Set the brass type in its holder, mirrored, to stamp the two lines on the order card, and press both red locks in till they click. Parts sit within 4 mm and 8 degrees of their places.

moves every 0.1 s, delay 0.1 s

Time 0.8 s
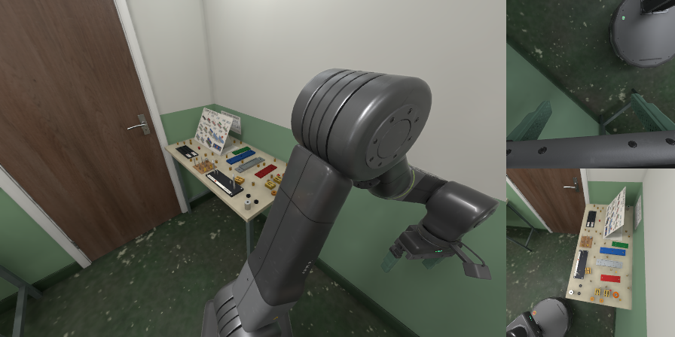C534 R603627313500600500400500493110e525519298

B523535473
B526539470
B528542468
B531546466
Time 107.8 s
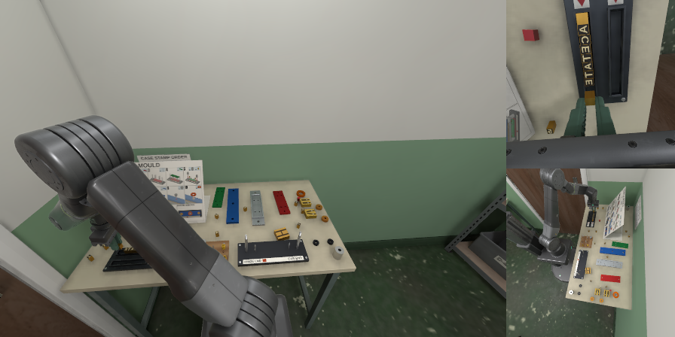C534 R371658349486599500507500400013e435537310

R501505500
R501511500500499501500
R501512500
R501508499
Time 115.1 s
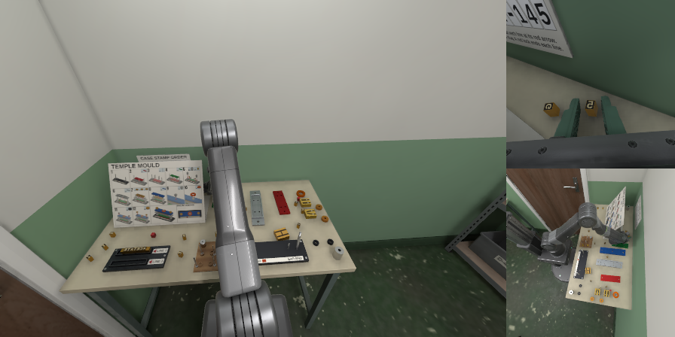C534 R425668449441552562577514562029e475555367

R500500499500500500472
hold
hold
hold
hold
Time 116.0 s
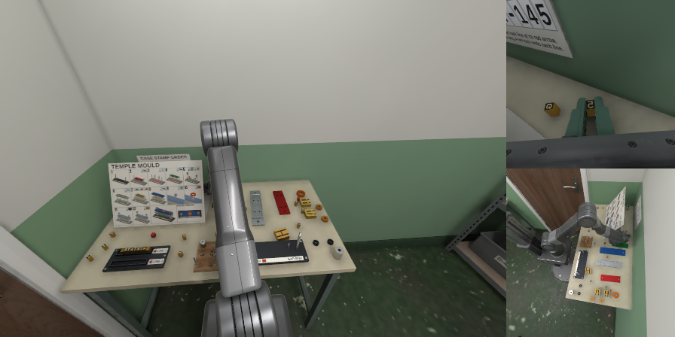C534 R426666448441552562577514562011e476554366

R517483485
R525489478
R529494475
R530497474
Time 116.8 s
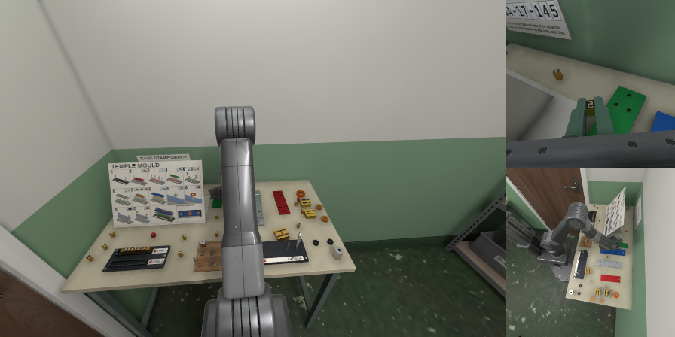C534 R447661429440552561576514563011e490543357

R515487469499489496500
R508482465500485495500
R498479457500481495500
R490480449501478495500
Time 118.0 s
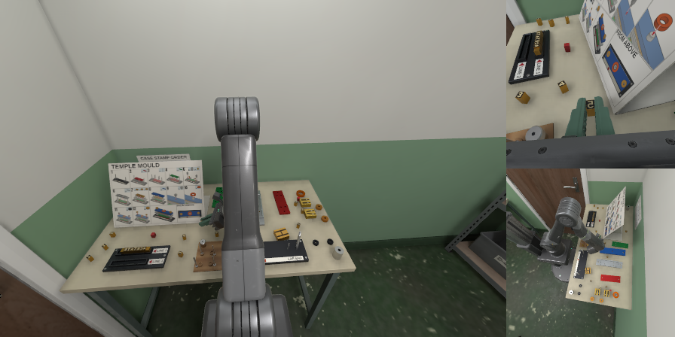C534 R442663377415553505506500600011e490540354

R500513498
R500508498500500500500
R500504499
R500503500
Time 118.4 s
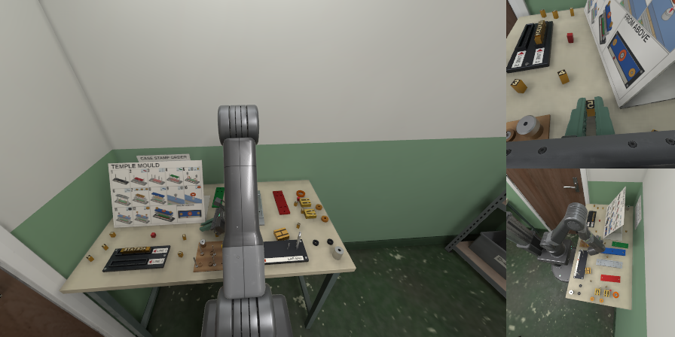C534 R442668377415553504504500600011e490543358

hold
hold
R500500499500500500518
hold
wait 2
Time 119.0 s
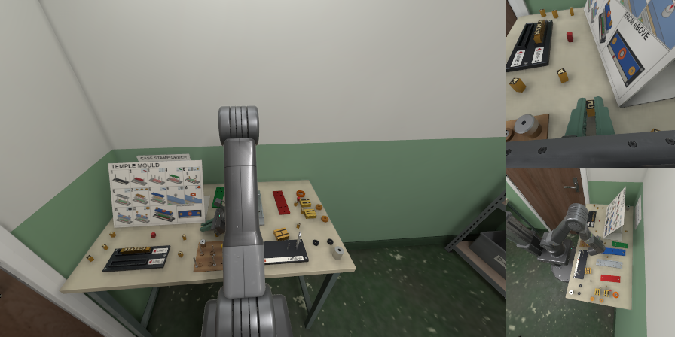C534 R442668377415552504504500600011e490544359

hold
hold
R500498499
R500490499
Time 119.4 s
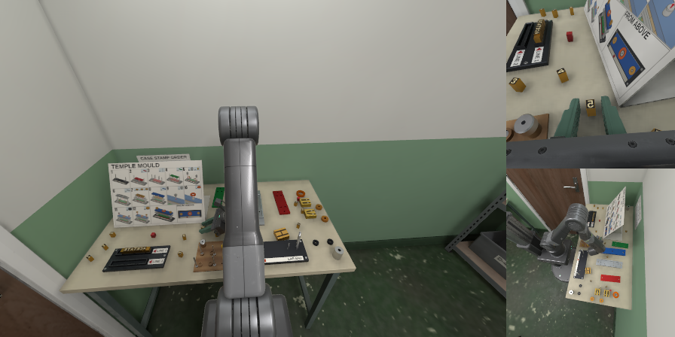C534 R442668377415553504505500600029e490544359

R500483499501499499500
R500485499505496496500
R501490499510493492500
R502493499516487486500
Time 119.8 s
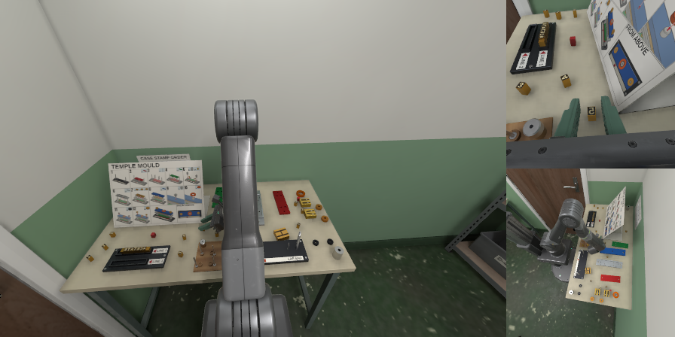C534 R442662377418558503499493600029e489537351

R503493499521481480500
R503492499524476477500
R503491499523473476500
R503491499521471476500
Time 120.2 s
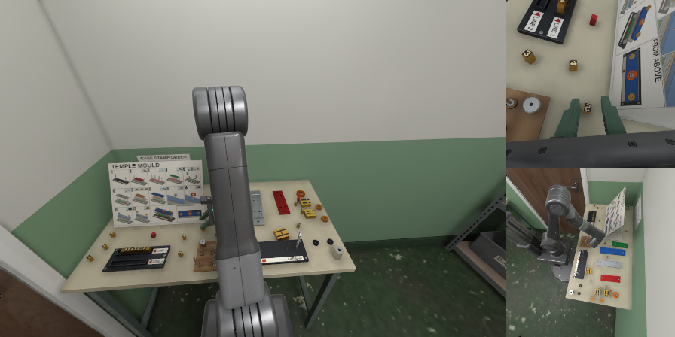C534 R444659377440580501459468586029e481527335

R503491500519469476500
R501493500515467475500
R499497500512466475500
R498503499509466477500
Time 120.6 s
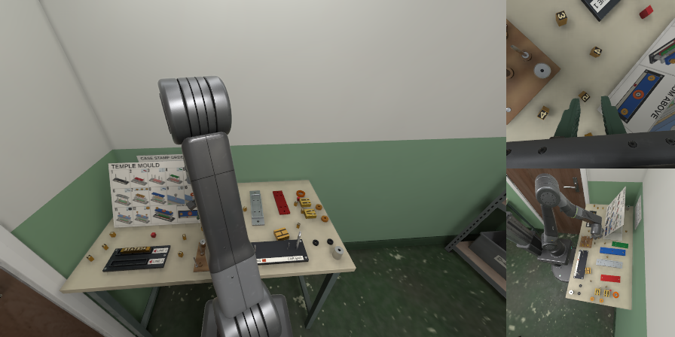C534 R444656377472596501415475546029e473524324

R498506499506468479500
R499507500503473482500
R501505500501480487500
R501503500501490493500
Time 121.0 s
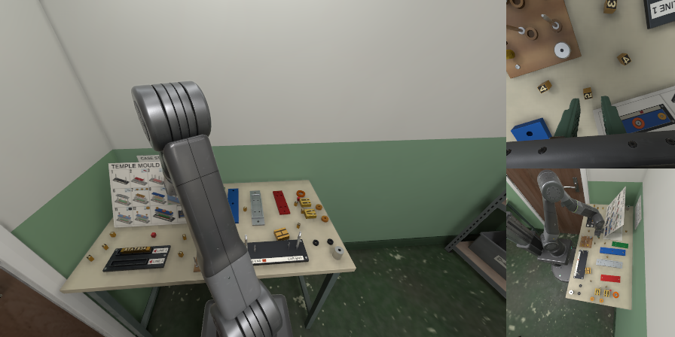C534 R444659377498600500400498507029e465527325

R501500499500497498500
R501500499
hold
hold
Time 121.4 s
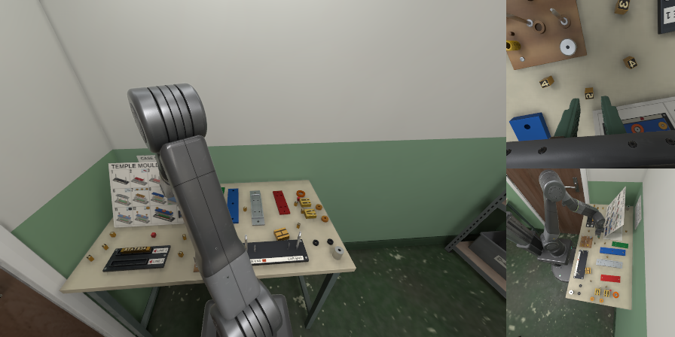C534 R444659377500600500400500504029e464527325

R501499499
R501503498
R502509497501499500500
R502515497501498500500
R502517497500498500500
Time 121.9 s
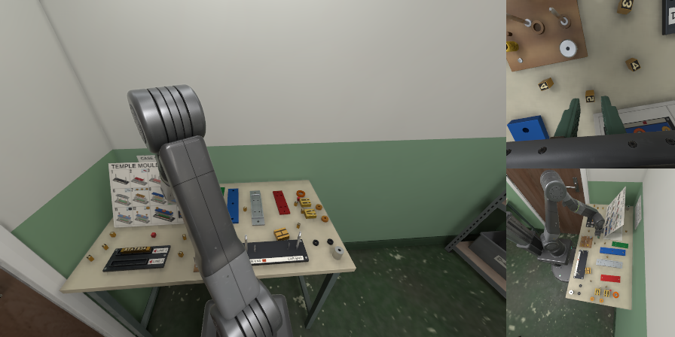C534 R444663377500600500400500503029e462528327

R501516497
R501512498
R501506499
R501502499
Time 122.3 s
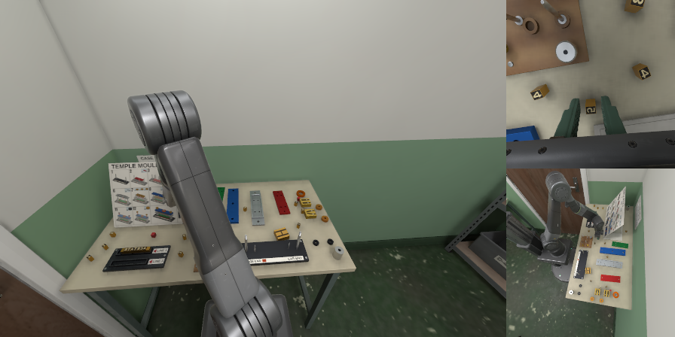C534 R444669376500600500400500502029e459531330

R501500499
hold
hold
R501499500500500500471
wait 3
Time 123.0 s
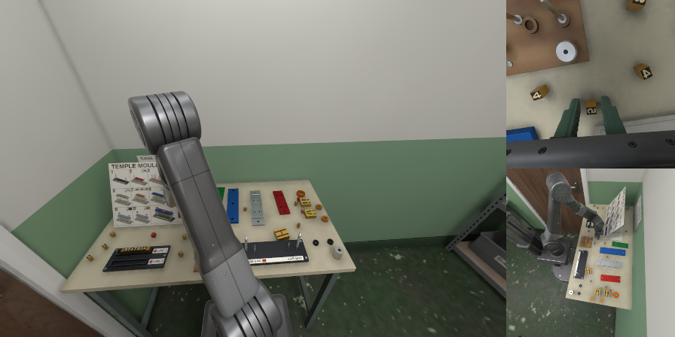C534 R444669376500600500400500502023e459531330

hold
hold
R500495499
R500486499500502500500
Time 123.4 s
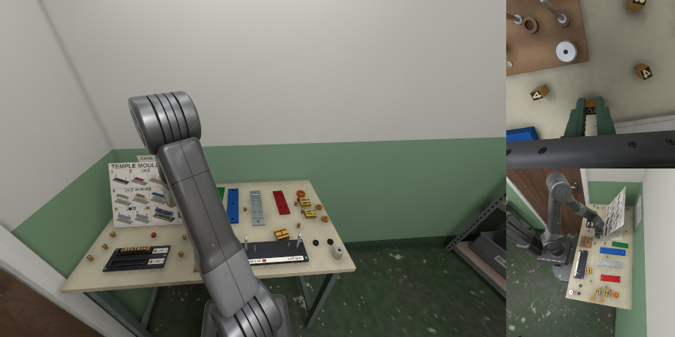C534 R444668376500600500400500502013e460531330

R497477496500508500500
R492469492500517500500
R482469485500525500500
R470476477500531501500
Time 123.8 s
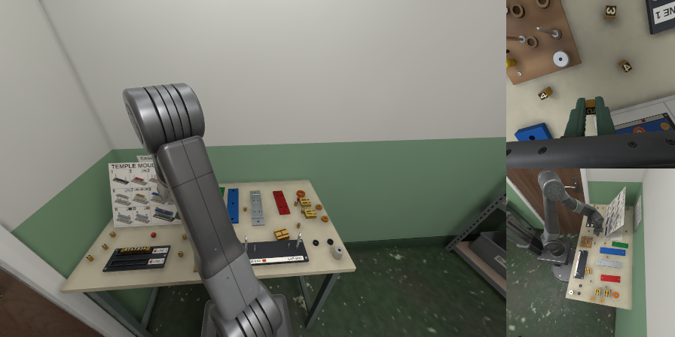C534 R440657373500600500403500525013e464525321

R462487471500533500500
R459494469500533500500
R458499468500534501500
R458500468500534501500
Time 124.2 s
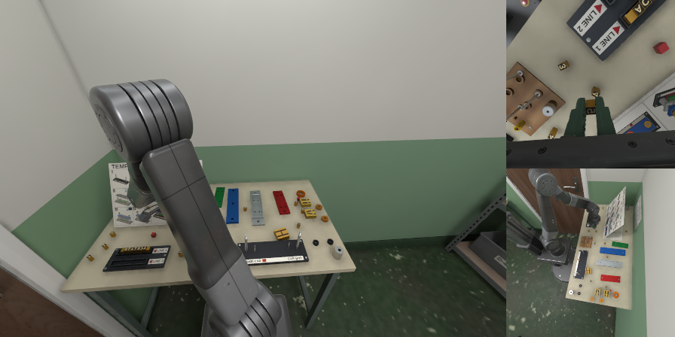C534 R422653360501600501427500568013e459524312

R458500468500534501500
R458500468500534501500
R461502470500532501500
R465506473499529501500
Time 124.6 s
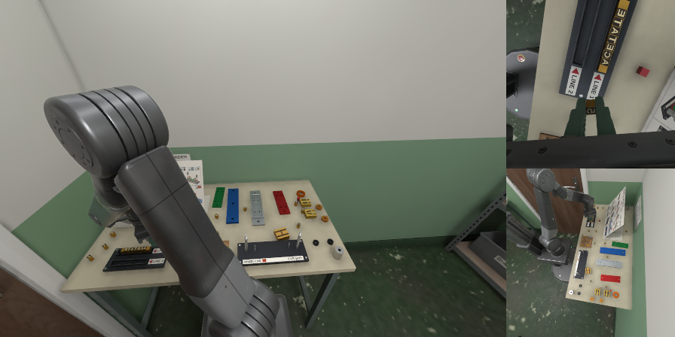C534 R404654346501600501469499595013e451526306

R474509480499523501500
R485512489500515500500
R495510495500508500500
R499505498
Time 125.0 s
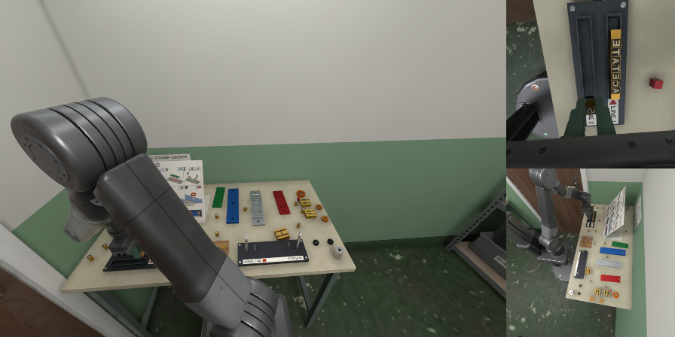C534 R396658340501600500493500600013e445529304

hold
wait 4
R502499501
hold
hold
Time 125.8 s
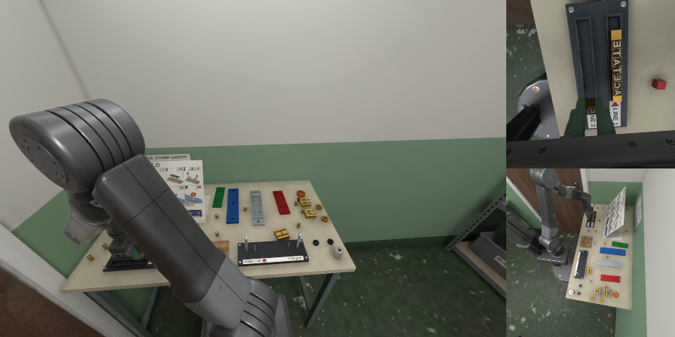C534 R396658341500600500493500600013e444529305

hold
R501506499
R501511499
R501511499500500501500
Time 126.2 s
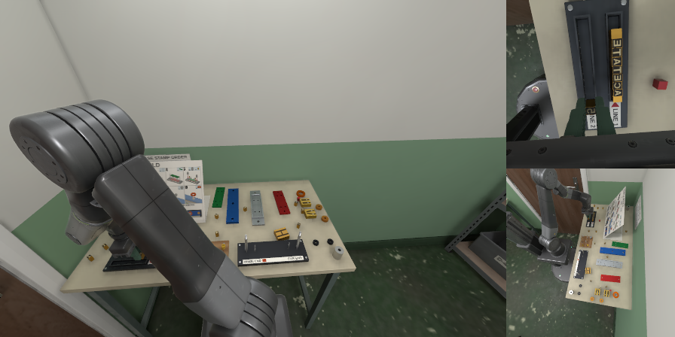C534 R397661340501600500493500600013e443530305

R500508500
R501507500
R501507500
R502506500
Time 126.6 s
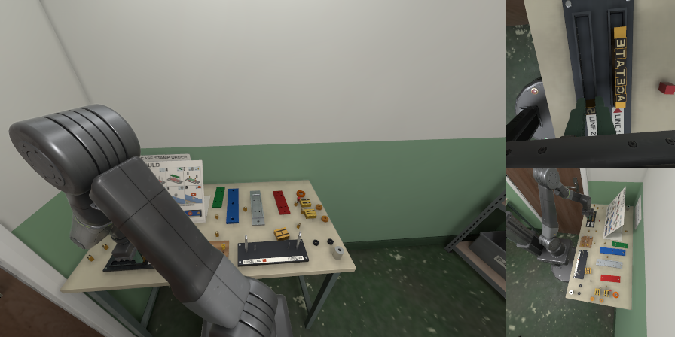C534 R397665340500600500493500600013e440532306

R502505500
R502503501
hold
hold
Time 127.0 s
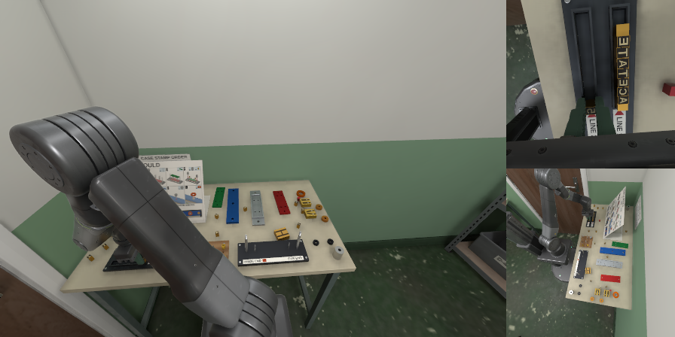C534 R397666340499600500493500600013e440532307

R501500500500500500516
hold
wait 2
R501499500
R501499500
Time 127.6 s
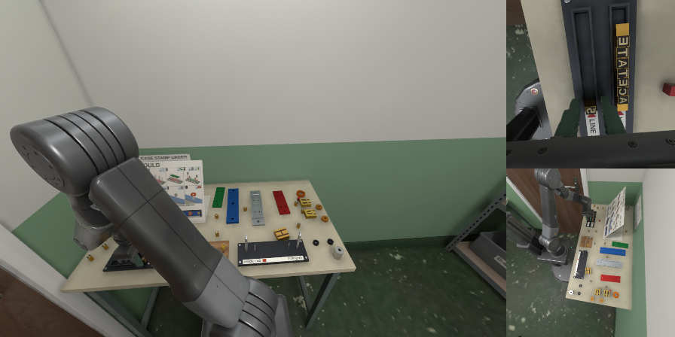C534 R397666340500600500493500600029e440532307

R501498500
R502491500500499500500
R504483501500497500500
R511479505500490500500
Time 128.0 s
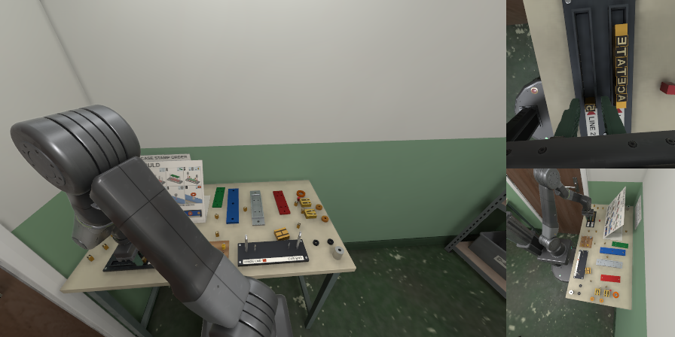C534 R398663341500600500491500600029e442530306

R519480510500482500500
R531486516500474500500
R540492520501469500500
R545496523501467500500
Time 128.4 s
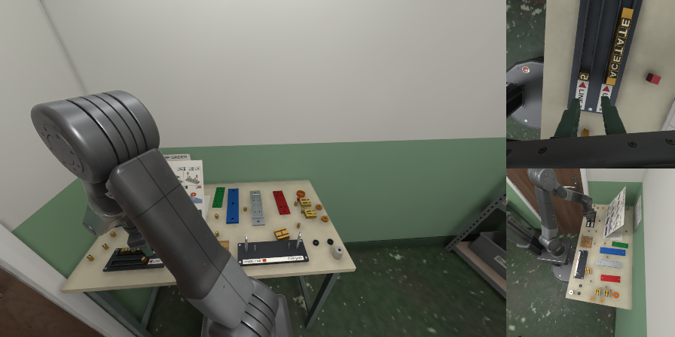C534 R410657347500600500456500590029e452526307

R545498523500466500500
R545500523500466499500
R545500523501466499500
R546499523501466500500
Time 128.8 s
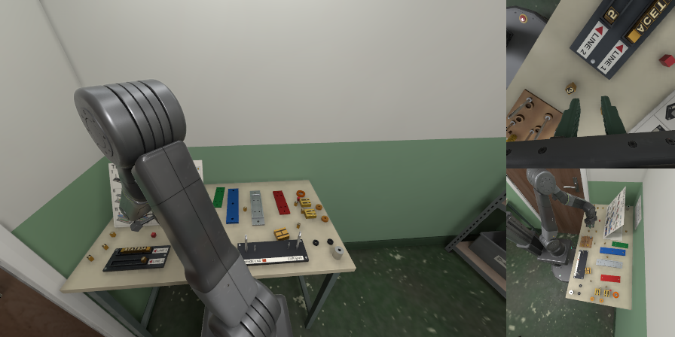C534 R429656357500600500418500557029e461523312

R546499523500466500500
R545500523500466499500
R544501523501467499500
R541503520501470499500
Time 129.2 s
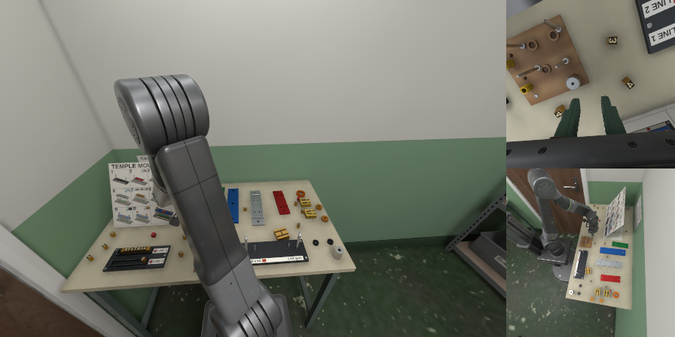C534 R448656367499600500401499511029e469522317

R535505517500473500500
R525506513500480500500
R516506508500487499500
R508504503501493499500
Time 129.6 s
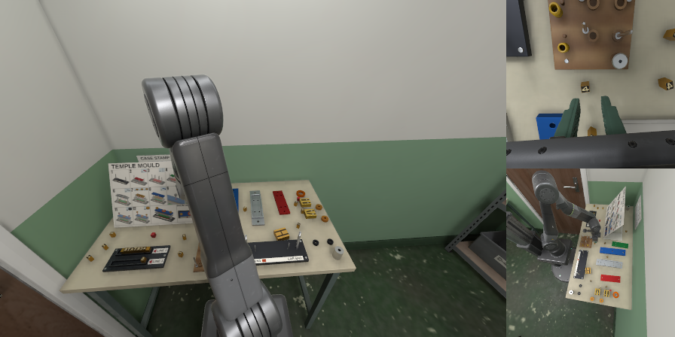C534 R460659373499600499402499480029e472524323

hold
hold
hold
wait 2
R500499499
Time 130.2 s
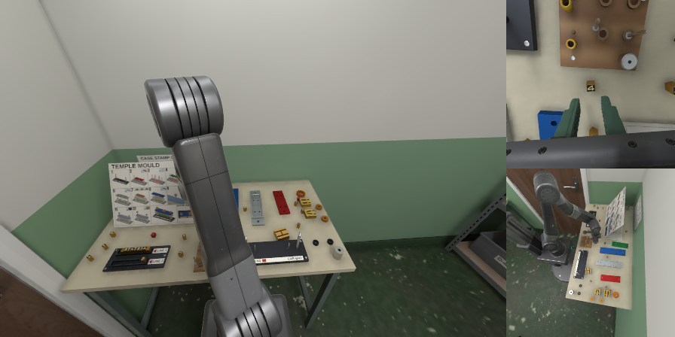C534 R460659373500600500402500478029e472524323

hold
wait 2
R500506498
R500513496499500500500
R501517495
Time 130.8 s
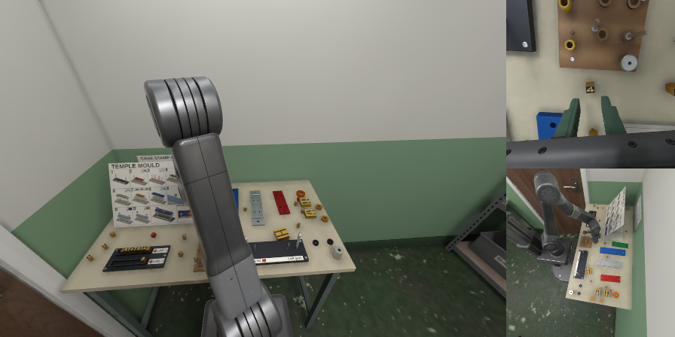C534 R460662372500600500402500478029e470525325

R501517496
R501514497
R500510499
R500505499
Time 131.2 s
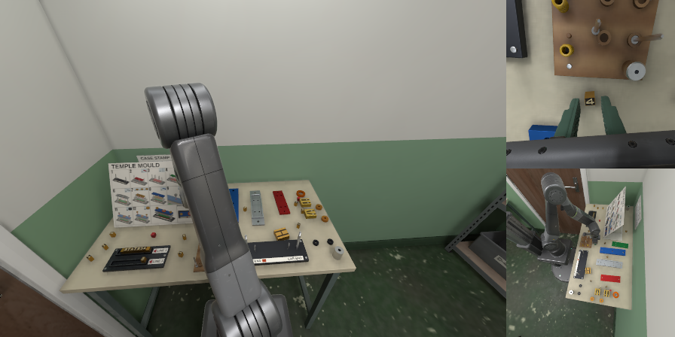C534 R460668371500600499402500478029e467528329

hold
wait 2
R501499500500500500472
hold
hold
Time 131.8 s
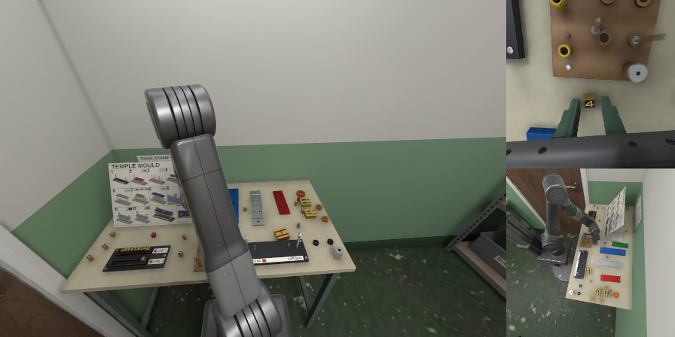C534 R460669371500600499402500478029e467528330

hold
hold
hold
R500495499500499500500
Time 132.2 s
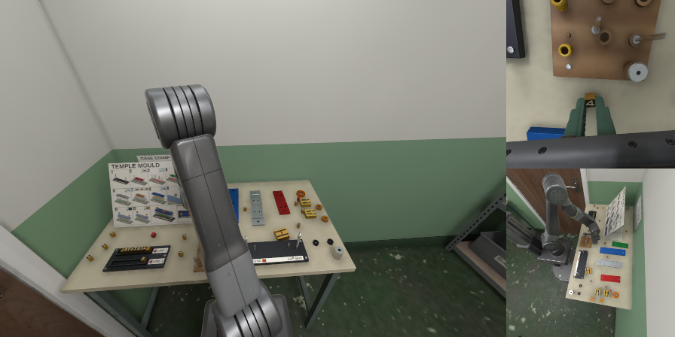C534 R460669371500600499402500478013e467528330

R500485499500498500500
R495474497500492500500
R486466492500483500500
R474469486500477500500
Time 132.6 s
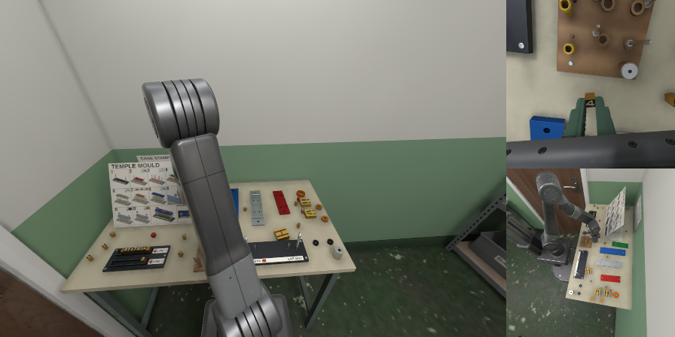C534 R457659370500600499406500465013e471523321

R462479482500475500500
R455490479500474500500
R453496477500473501500
R452499477500473501500
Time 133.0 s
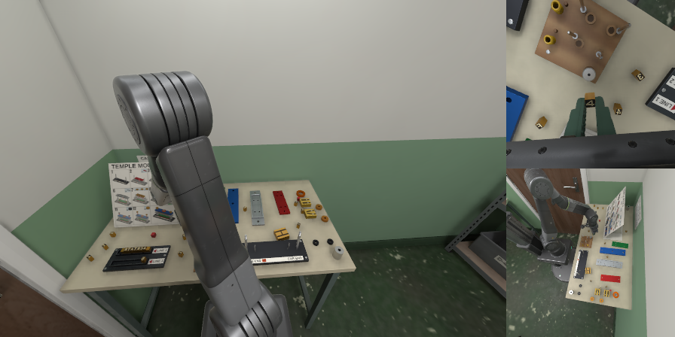C534 R439653362501600500427501432013e467521312

R452500477500474501500
R452501477500474501500
R452500477500473501500
R452500477499473500500
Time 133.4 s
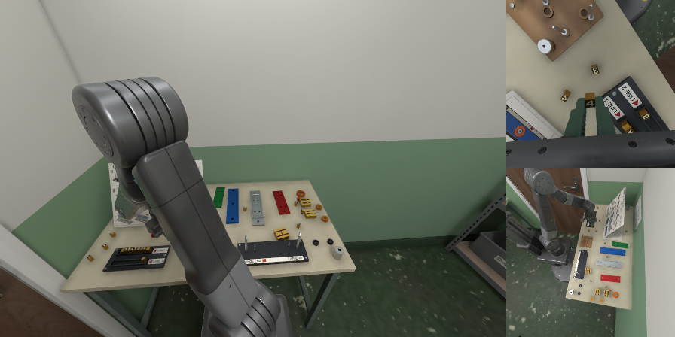C534 R418653352500600501459501409013e458523308

R452500477499474500500
R455503479500475501500
R460506480500477501500
R470509485500482501500
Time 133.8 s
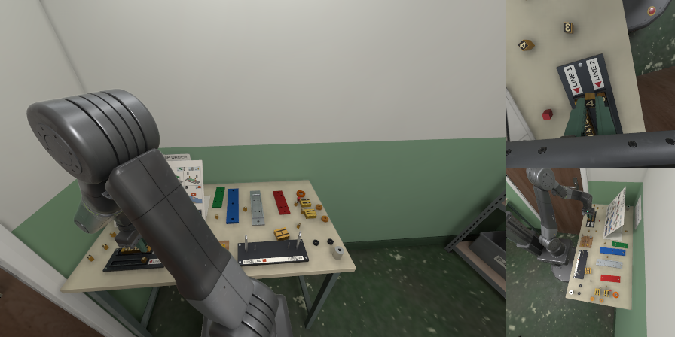C534 R398654342500600500496500400013e448527305

R483512492500489501500
R493510497500494501500
hold
R501500500
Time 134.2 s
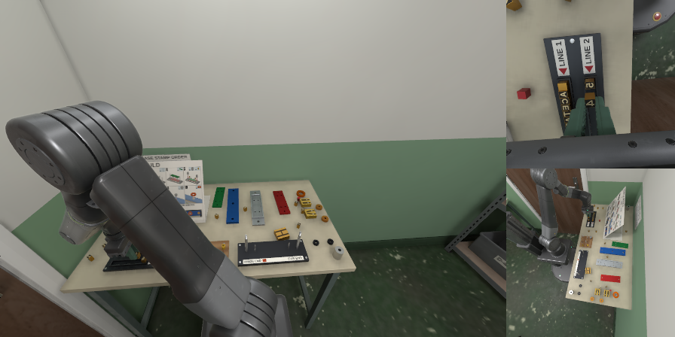C534 R393658340500600500507500400013e443530304

hold
hold
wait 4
R501505500500500499500
R500511499
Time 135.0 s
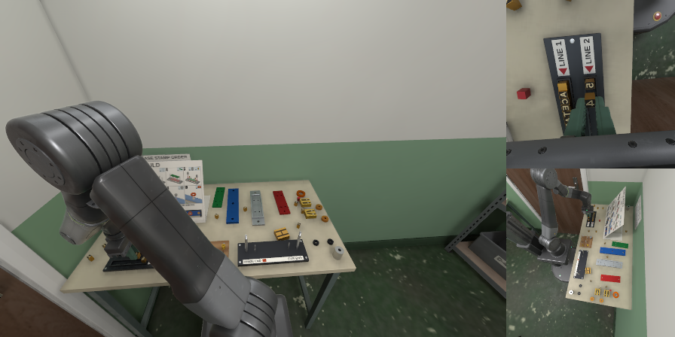C534 R393659340500600500507500400013e442530305

R500512499
R501510499
R501507500
R501506500
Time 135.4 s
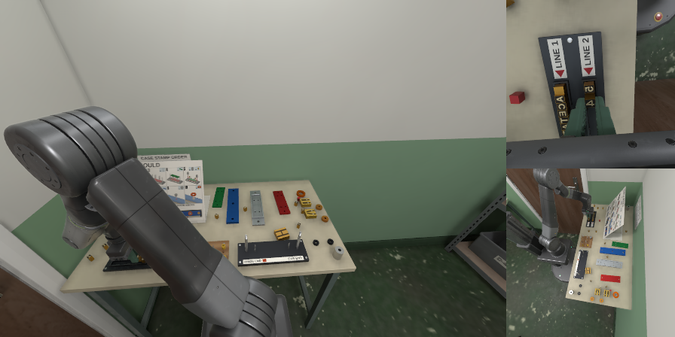C534 R393664340501600500507500400013e439532306

R502506500
R503506500
hold
hold
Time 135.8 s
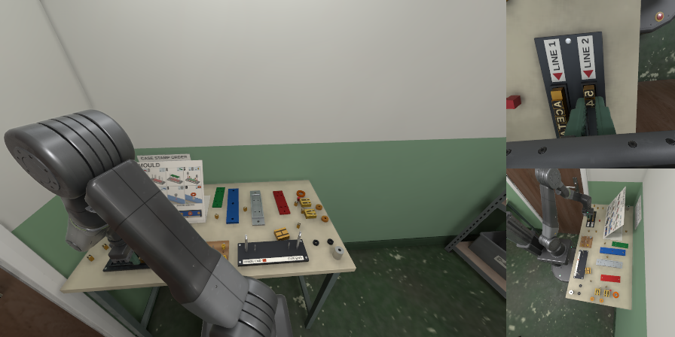C534 R394666340501600500507500400013e438533306

R501500500500500500516
hold
hold
hold
R501498500
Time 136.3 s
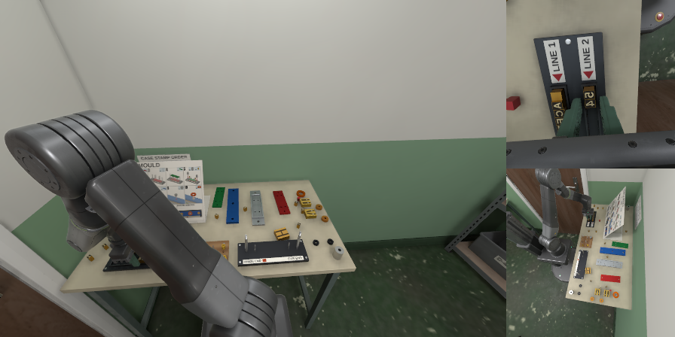C534 R394666340501600500507500400029e438533306

R502489500
R504479501
R515471504500502500500
R528469507500505500500
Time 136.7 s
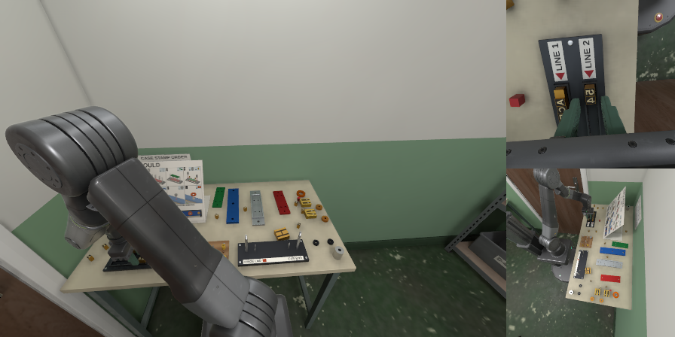C534 R395661341501600500507500400029e444529305

R542477511500506500500
R549489513500506500500
R552497514500505499500
R552499514500505499500
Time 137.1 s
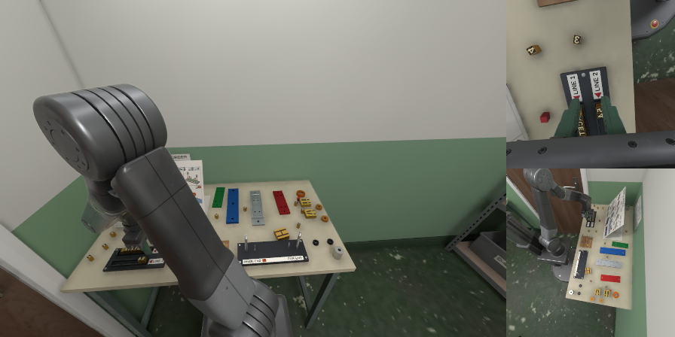C534 R413653345500600500498500400029e458523305

R553500514500506500500
R553500514500506500500
R553500514500506500500
R552499514500506500500
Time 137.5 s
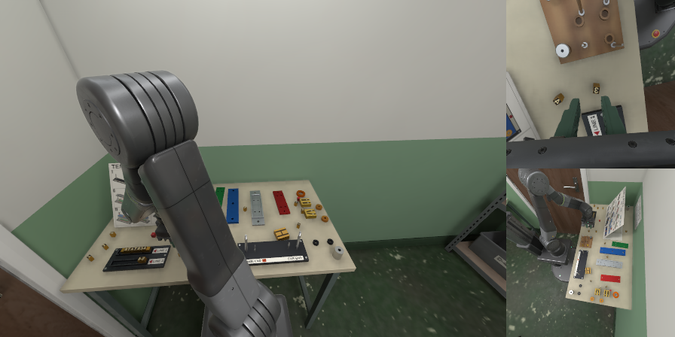C534 R436653352500600500490500401029e469520307

R552499514501505499500
R553500514501505499500
R553500515500506499500
R553500515500506499500
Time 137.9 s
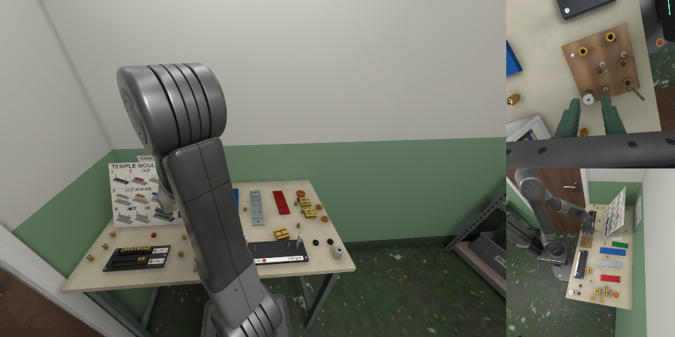C534 R458653358500600500481500402029e478518308

R552500515500506500500
R552500515501505500500
R552499515501505499500
R552499514500506499500
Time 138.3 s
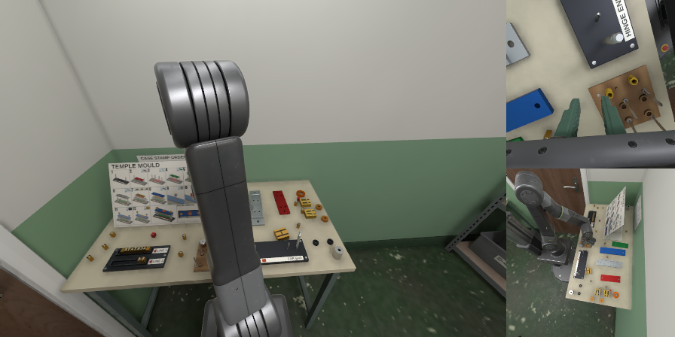C534 R481653364499600500473500404029e485518312

R553500515500506499500
R553500515500506499500
R552500515500505499500
R552500515500505499500
